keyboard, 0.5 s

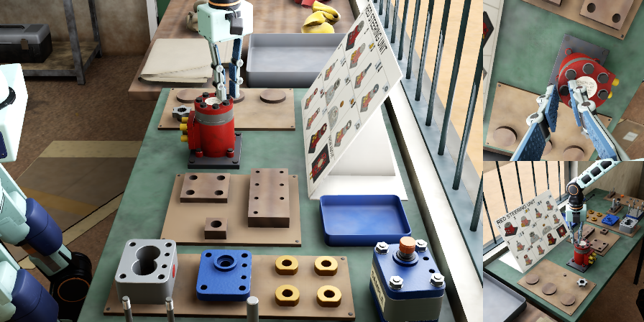R -41 559 1169, 0 100 1, -85 0 -53, 19. Base. Camera 1527, -1 53 85, 100 2 0

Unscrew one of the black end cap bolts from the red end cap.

> s1 e1 x11
